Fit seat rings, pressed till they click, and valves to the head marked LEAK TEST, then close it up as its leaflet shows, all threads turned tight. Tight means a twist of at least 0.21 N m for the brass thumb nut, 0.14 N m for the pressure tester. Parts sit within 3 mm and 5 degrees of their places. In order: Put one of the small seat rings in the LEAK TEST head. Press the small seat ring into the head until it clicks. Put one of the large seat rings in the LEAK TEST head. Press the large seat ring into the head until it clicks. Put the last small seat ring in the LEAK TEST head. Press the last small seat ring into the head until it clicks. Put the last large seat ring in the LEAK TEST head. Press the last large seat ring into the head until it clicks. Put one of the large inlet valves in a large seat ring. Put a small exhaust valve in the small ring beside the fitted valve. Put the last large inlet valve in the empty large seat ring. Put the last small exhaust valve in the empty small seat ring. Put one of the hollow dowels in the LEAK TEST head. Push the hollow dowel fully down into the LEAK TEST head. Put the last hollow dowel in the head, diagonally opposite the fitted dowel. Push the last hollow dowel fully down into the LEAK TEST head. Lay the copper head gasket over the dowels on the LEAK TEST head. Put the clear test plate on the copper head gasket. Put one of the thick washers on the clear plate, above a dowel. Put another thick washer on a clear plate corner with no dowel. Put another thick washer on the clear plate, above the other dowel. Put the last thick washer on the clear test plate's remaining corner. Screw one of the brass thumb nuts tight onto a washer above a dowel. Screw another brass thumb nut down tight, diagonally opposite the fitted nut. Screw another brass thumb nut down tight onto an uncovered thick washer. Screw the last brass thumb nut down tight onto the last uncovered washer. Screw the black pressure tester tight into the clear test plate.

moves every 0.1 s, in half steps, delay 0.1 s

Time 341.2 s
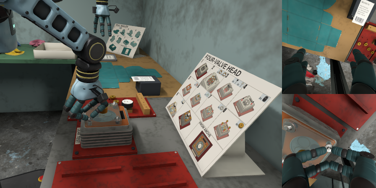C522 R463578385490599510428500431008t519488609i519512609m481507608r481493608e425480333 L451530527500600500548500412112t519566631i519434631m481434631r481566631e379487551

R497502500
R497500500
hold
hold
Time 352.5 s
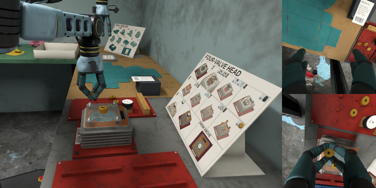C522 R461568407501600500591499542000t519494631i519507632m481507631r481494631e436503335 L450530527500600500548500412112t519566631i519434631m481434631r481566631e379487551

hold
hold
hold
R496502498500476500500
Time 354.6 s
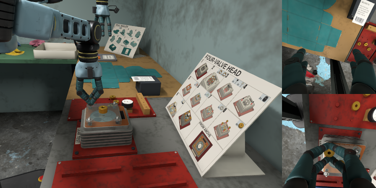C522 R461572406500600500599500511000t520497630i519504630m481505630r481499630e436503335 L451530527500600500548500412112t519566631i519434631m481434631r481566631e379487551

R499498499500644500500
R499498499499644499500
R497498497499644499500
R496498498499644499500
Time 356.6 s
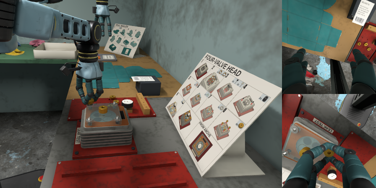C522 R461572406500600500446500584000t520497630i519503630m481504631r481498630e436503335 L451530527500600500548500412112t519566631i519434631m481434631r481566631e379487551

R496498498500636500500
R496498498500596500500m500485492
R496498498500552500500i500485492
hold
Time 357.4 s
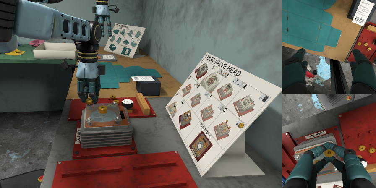C522 R461572406500600500506500600000t520498630i519504631m481504631r481498630e436502335 L451530527500600500548500412112t519566631i519434631m481434631r481566631e379487551

R496498498500424500500t499495500i500502498m500502498r500496499
R496498498500386500500t499488501i500510500m500509500r500488501
R496498498500358500500t499487501i500511500m500511501r500487501
R496498498500348500500t499488502i500510501m500512502r500487502
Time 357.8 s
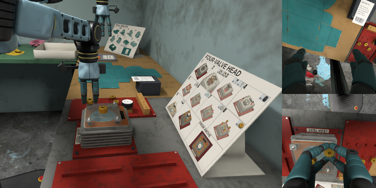C522 R461572406500600500453500588006t519489631i519511630m481509630r481490630e436502335 L451530527500600500548500412112t519566631i519434631m481434631r481566631e379487551

R496498501500346500500t500496501m500510502r500493501
R496498501500346500500i500502500m500508501r500498500
R497498503500348500500t500502500i500499500m500502500r500501500
R497500500500348500500m500498500
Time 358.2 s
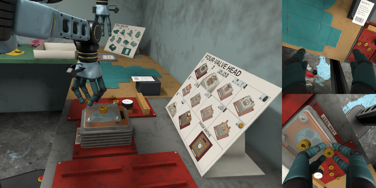C522 R461572406500600500402500517015t519485632i519516631m481518631r481484631e436502335 L450530527500600500548500412112t519566631i519434631m481434631r481566631e379487551

R497500500500348500500
R497498500499348499500m500497500
R497498500499348499500
R497498500500348500500
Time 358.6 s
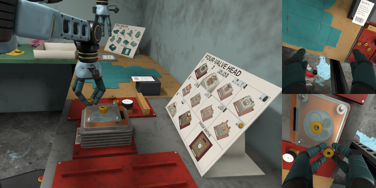C522 R461572406500600500425500434013t519486631i519515631m481515631r481485631e436503335 L451530527500600500548500412112t519566631i519434631m481434631r481566631e379487551

R497498500500348500500
R497498500500348500500
R497498500501348499500
R499500499500348500500
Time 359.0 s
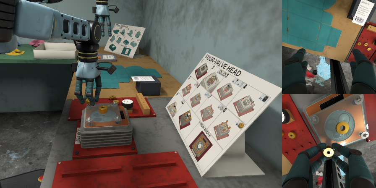C522 R461572406500600500505500400012t519486631i519514631m481515631r481485631e436503335 L451530527500600500548500412112t519566631i519434631m481434631r481566631e379487551

R499500499500348500500
R499498501500348500500
R499498501500348500500
R497498500500348500500
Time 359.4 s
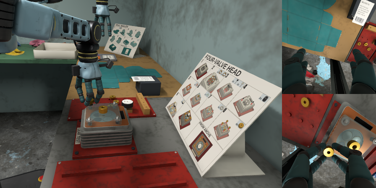C522 R461572406500600500581500441012t519486631i519514631m481515631r481485631e436503335 L451530527500600500548500412112t519566631i519434631m481434631r481566631e379487551

R497500500500348500500
R497498500500348500500
R497498500500350500500
R497498500500350500500
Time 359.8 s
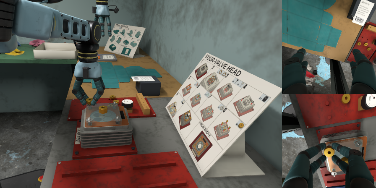C522 R461572406500600500596500527012t519486631i519514631m481515631r481485631e436502335 L451530527500600500548500412112t519566631i519434631m481434631r481566631e379487551

R497500500500348500500
R497500500500356500500
R497498500500398500500
R497498500500446500500
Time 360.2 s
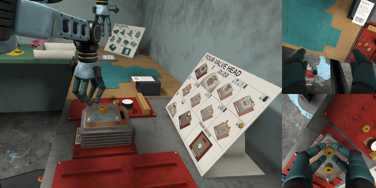C522 R461572406500600500546500589012t519486631i519514631m481515631r481485631e436502335 L451530527500600500548500412112t519566631i519434631m481434631r481566631e379487551

hold
hold
hold
R497498500500514500500t500506500i500496500m500495500r500505500
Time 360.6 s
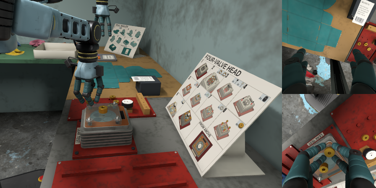C522 R461572406500600500539500592012t519486631i519514631m481515631r481485631e436502335 L451530527500600500548500412112t519566631i519434631m481434631r481566631e379487551

R497498500500534500500
R499498499500574500500t500506500i500496500m500495500r500505500
R500500500500612500500t500506500i500496500m500494500r500505500
R497500500500638500500i500496500m500499500r500505500
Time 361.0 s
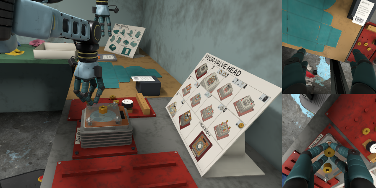C522 R461572406500600500569500573002t519492632i519511631m481511632r481490631e436502335 L451530527500600500548500412112t519566631i519434631m481434631r481566631e379487551

R497500500500648500500t500501499i500501500r500505500
R497498500500652500500t500505498i500496499m500494498r500505498
R499498499500652500500t500509496i500490496m500487495r500510495
R500498500500652500500t500513494i500484493m500481491r500514492
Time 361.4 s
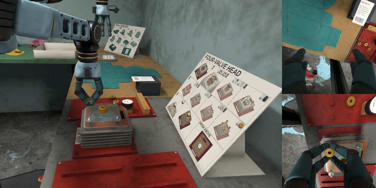C522 R461572406500600500600500493000t519495631i519508631m481508631r481495631e436502335 L451530527500600500548500412112t519566631i519434631m481434631r481566631e379487551

R499498499500652500500r500514492
R499498499499652499500
R497498497499652499500
R497498497500652500500i500486493
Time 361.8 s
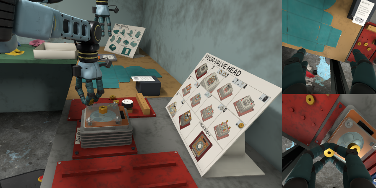C522 R461572406500600500557500418000t519495631i519507630m481504630r481498629e436503335 L451530527500600500548500412112t519566631i519434631m481434631r481566631e379487551

R499498499500652500500r500511494
R499498499500652500500
R499498499500652500500
R499498499499652499500
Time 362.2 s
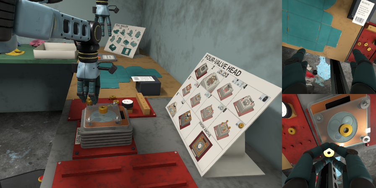C522 R461572406500600500472500404000t519495631i519507630m481504630r481498629e436502335 L450530527500600500548500412112t519566631i519434631m481434631r481566631e379487551

R497498497500652500500
R497498497500652500500
R497498497500652500500
R497498497500652500500
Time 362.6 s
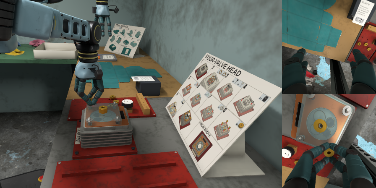C522 R461572406500600500408500462000t519495631i519507630m481504630r481498629e436502335 L451530527500600500548500412112t519566631i519434631m481434631r481566631e379487551

R497498497500652500500
R497498497500652500500
R497498497500652500500
R496498498500652500500
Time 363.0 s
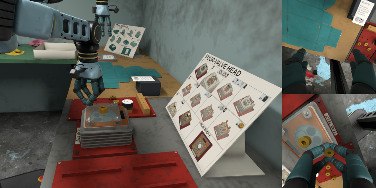C522 R461572406500600500413500548000t519496631i519507630m481504630r481498629e436502335 L451530527500600500548500412112t519566631i519434631m481434631r481566631e379487551

R496498498500652500500
R496498498501652501500
R496498498501644501500
R496498498500604500500
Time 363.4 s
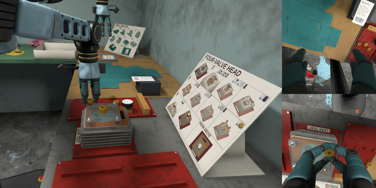C522 R461572406500600500482500598000t519496631i519507630m481504630r481498629e436502335 L451530527500600500548500412112t519566631i519434631m481434631r481566631e379487551

hold
R496498498500518500500
hold
hold
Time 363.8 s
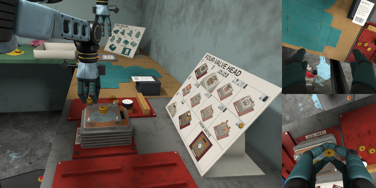C522 R461572406500600500507500600000t519496631i519507630m481505630r481498629e436502335 L451530527500600500548500412112t519566631i519434631m481434631r481566631e379487551

R496498498500486500500t499510495
R496498498500466500500t499506497i500491496m500492496r500506497
R496498498500426500500t499497499i500500499m500502499r500496500
R494498500500388500500t499488501i500508501m500510501r500489502
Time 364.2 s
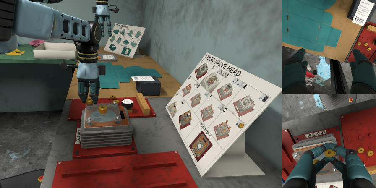C522 R461572406500600500490500599000t519497630i519506630m481504629r481497629e436502335 L451530527500600500548500412112t519566631i519434631m481434631r481566631e379487551

R494498500500360500500t499488501i500509501m500512502r500487502
R496498498500350500500t500489501i500509501m500512502r500487502
R497498500500346500500i500505501m500510502
R497498500499348499500t500499500i500501500m500504500r500498500
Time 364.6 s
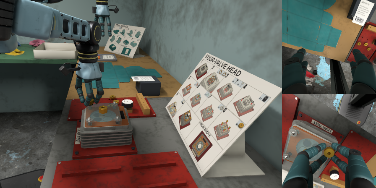C522 R461572406500600500419500559015t519484631i519515631m481516631r481484631e436502335 L450530527500600500548500412112t519566631i519434631m481434631r481566631e379487551

R499498501499348499500m500499500r500501500
R497498500499348499500t500502500
R497498500500348500500
R497498500500348500500
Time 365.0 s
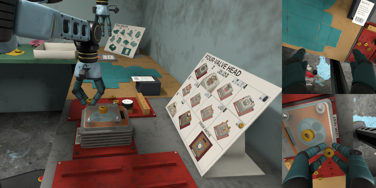C522 R461572406500600500404500473014t519485631i519515631m481515631r481485631e436502335 L451530527500600500548500412112t519566631i519434631m481434631r481566631e379487551

R497500500500348500500
R497500500500348500500
R497500500500348500500
R497498500500348500500
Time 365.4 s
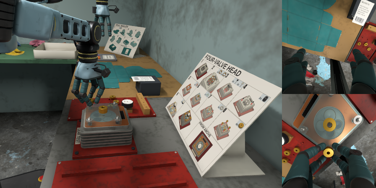C522 R461572406500600500461500408013t519485631i519515631m481515631r481485631e436503335 L451530527500600500548500412112t519566631i519434631m481434631r481566631e379487551

R497498500500348500500
R497498500500350500500
R497498500500350500500
R497498500500348500500
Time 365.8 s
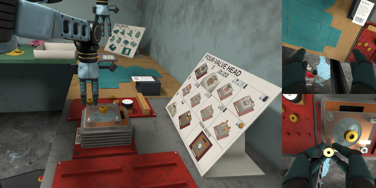C522 R461572406500600500547500412013t519485631i519515631m481515631r481485631e436503335 L451530527500600500548500412112t519566631i519434631m481434631r481566631e379487551

R497498500500348500500
R497500500500348500500
R499500499500348500500
R499500499500348500500
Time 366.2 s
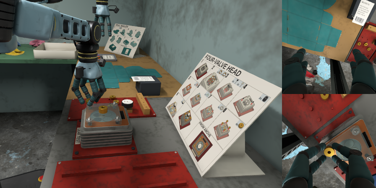C522 R461572406500600500598500482013t519485631i519515631m481515631r481485631e436503335 L451530527500600500548500412112t519566631i519434631m481434631r481566631e379487551

R499498501500348500500
R499498501500350500500
R497498500500350500500
R497498500500356500500
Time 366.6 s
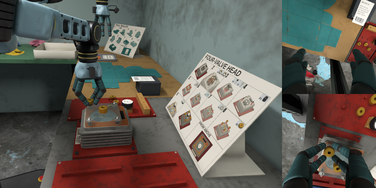C522 R461572406500600500576500565013t519485631i519515631m481515631r481485631e436502335 L451530527500600500548500412112t519566631i519434631m481434631r481566631e379487551

R497498500500398500500
R497498500500446500500
hold
hold
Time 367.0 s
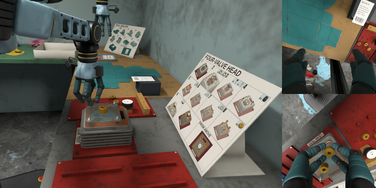C522 R461572406500600500540500592013t519485631i519515631m481515631r481485631e436502335 L451530527500600500548500412112t519566631i519434631m481434631r481566631e379487551

hold
R497500500500514500500t500504500i500495500m500495500r500504500
R497500500500532500500
R497500500500574500500t500504500m500495500r500505500
R497498500500612500500t500504500i500495500m500495500r500505500
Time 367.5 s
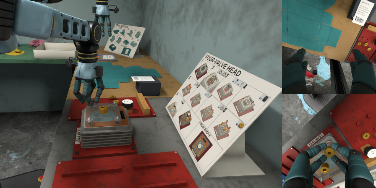C522 R461572406500600500549500587007t519489631i519511631m481511631r481488631e436502335 L451530527500600500548500412112t519566631i519434631m481434631r481566631e379487551

R497498500500638500500t500504500i500495500m500495500r500505500
R497498500500648500500t500504500i500495500m500499500r500505500
R499498499500652500500t500504500i500496500r500499500
R499500499500652500500t500502499i500496498m500493497r500504498
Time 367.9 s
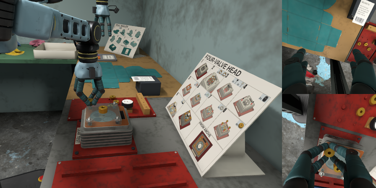C522 R461572406500600500596500526000t519492631i519508631m481510632r481492631e436502335 L451530527500600500548500412112t519566631i519434631m481434631r481566631e379487551

R499500499500652500500t500505497i500490495m500486494r500510495
R499500499500652500500t500509495i500484491m500481491r500517492
R497498497500652500500m500484492
R496498498500652500500t500509496m500484492
